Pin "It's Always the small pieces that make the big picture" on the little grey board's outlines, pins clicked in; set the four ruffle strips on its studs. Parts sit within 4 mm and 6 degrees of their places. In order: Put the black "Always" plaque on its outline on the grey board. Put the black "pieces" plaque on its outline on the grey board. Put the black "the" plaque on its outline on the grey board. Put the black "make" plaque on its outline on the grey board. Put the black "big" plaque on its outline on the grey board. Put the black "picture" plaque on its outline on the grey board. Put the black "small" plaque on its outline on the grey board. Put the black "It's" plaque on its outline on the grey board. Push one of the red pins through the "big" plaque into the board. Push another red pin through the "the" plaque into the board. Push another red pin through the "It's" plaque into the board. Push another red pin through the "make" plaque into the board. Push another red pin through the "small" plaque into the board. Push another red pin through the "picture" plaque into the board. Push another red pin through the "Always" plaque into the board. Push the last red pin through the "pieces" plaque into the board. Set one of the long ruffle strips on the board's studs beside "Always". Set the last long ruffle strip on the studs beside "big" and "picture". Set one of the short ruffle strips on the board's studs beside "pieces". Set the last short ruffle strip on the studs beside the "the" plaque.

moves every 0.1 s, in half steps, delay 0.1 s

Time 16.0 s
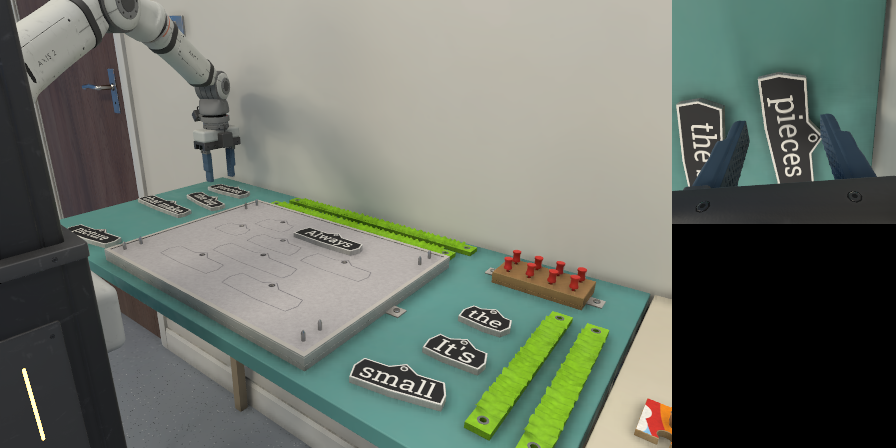C522 R423590558500600499565501576056e400488479

hold
hold
hold
hold
R500512500
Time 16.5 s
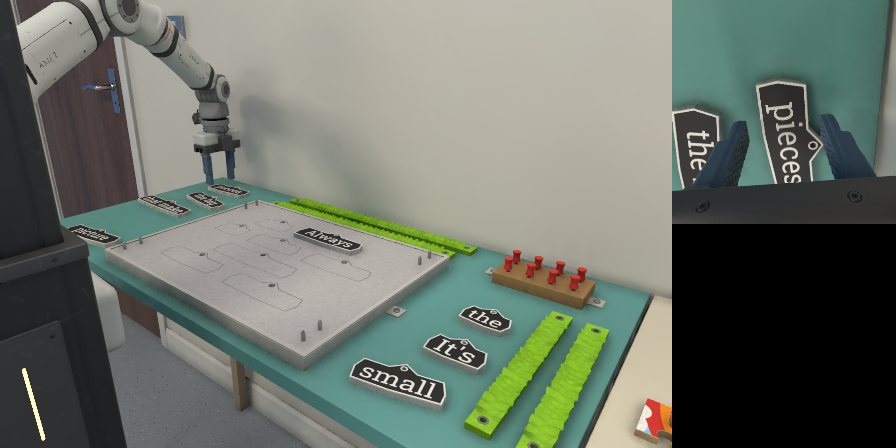C522 R423592558500600500565501576056e400489480

R500522500
R500526500
R500522500
R500516500
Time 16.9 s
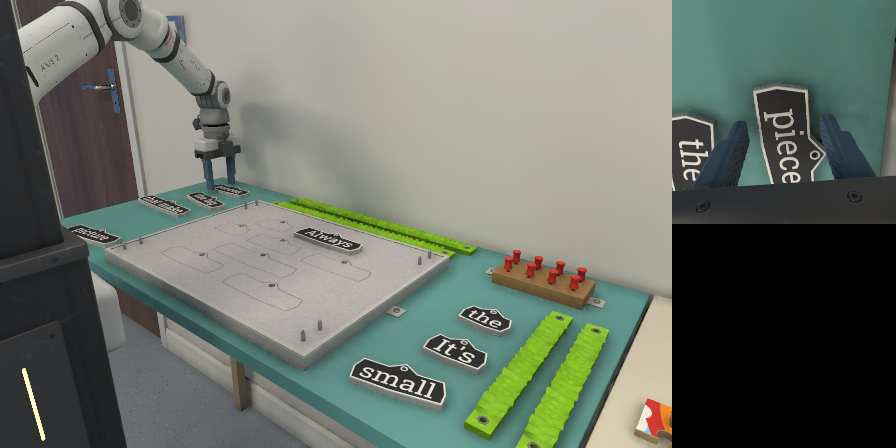C522 R423596558500600500565501576056e400491480

R500510500
hold
hold
R500500500500500500478
hold
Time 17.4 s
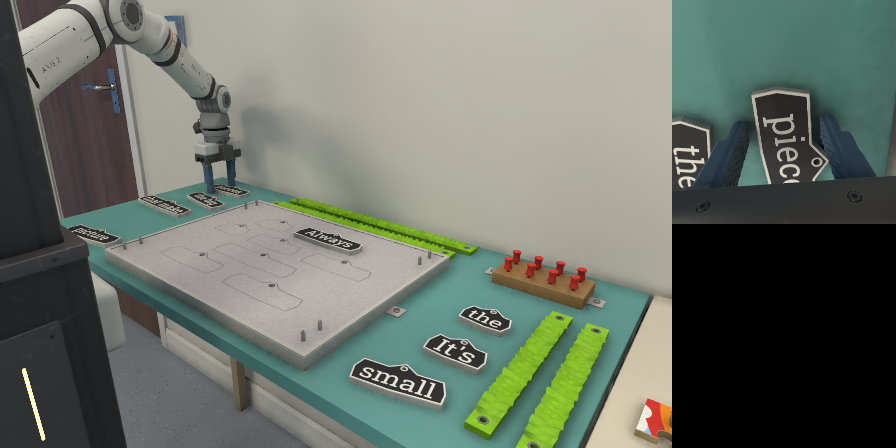C522 R423598558500600500565501576056e400492481

hold
hold
hold
hold
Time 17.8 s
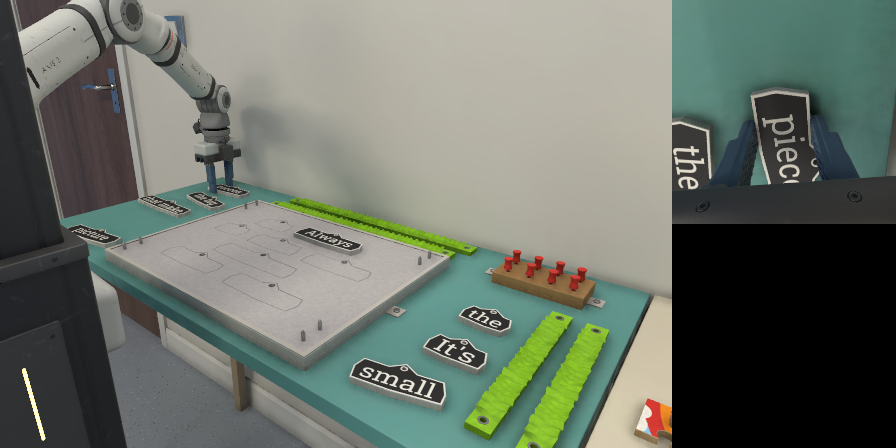C522 R423598558500600500565501576041e400493481

R500496500
R501480498
R505460491
R521442468
R535438442
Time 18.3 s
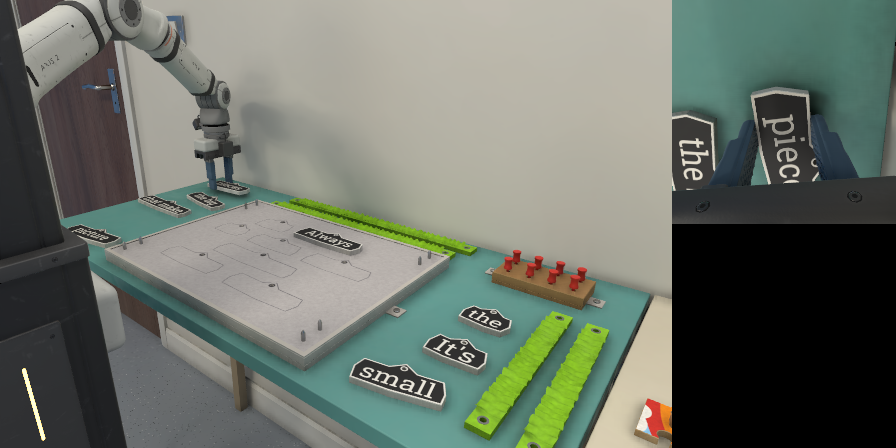C522 R423594558500600500565500576041e400490480

R547452421
R552470408
R555484403
R555488403
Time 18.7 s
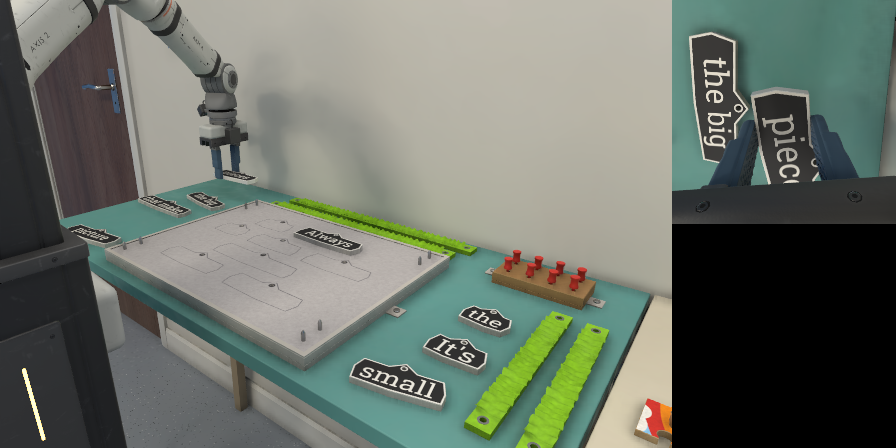C522 R432584543500600500565500576041e404475469

R557494404
R558498402
R558500402
R556500401
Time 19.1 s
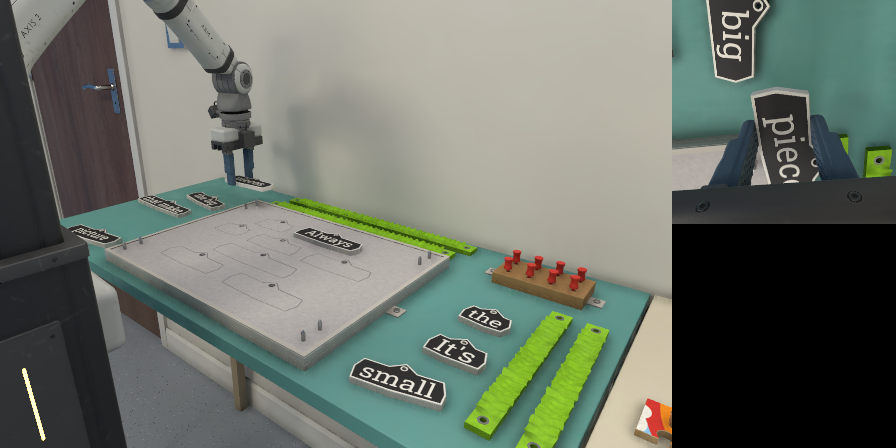C522 R444583522499600500565500576041e410466458

R555500403500502500500
R557500404
R558500402
R558500402
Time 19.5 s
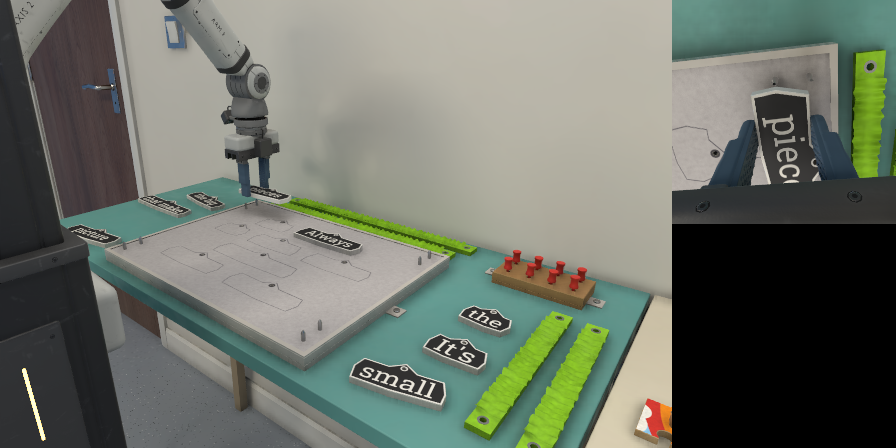C522 R456583501499600501566500575041e416460447

R557500404
R555500403
R556500401498502499500
R558498402
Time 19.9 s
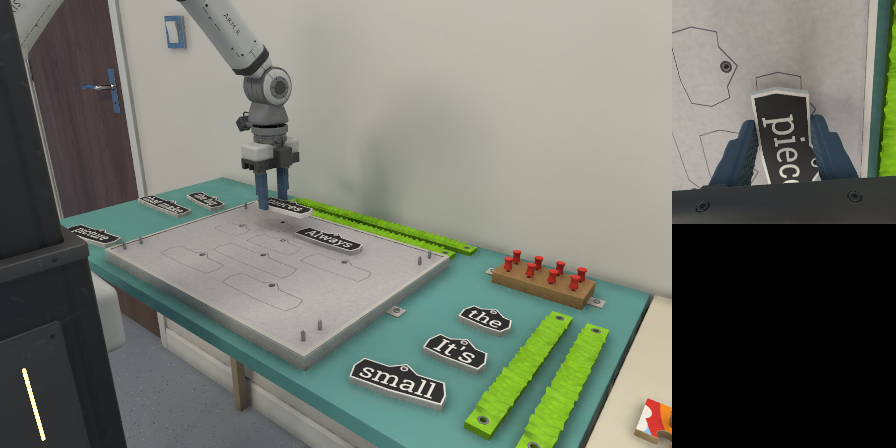C522 R468583481499600501566500575041e422457437

R556500401
R557500404
R555502403
R554506404
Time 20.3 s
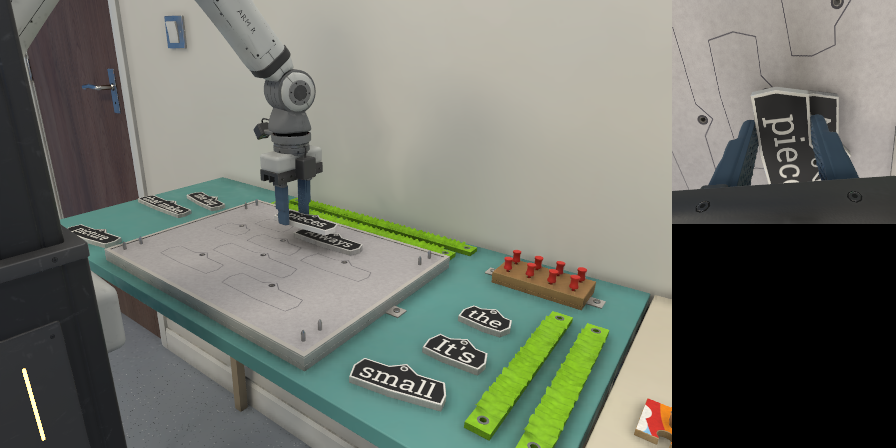C522 R480583460499600501566500575041e427455426

R549516413
R542526430
R527530456
R513526477
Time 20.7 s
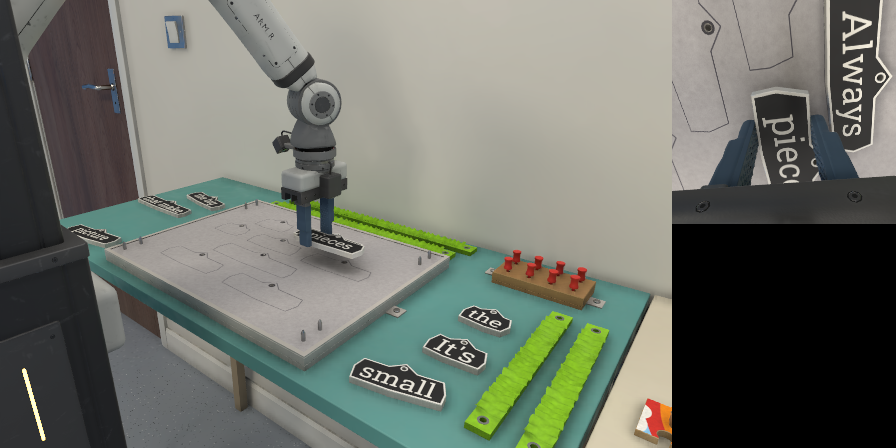C522 R491586442499600501566500575041e434457418

R504516493
hold
hold
hold
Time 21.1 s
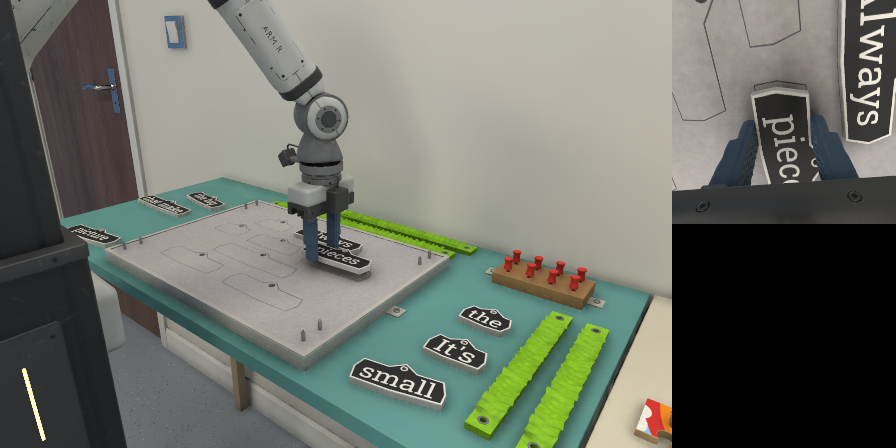C522 R493590439499600500566500575041e437459417

hold
R497506501
R497512501
R500514500
R500512500
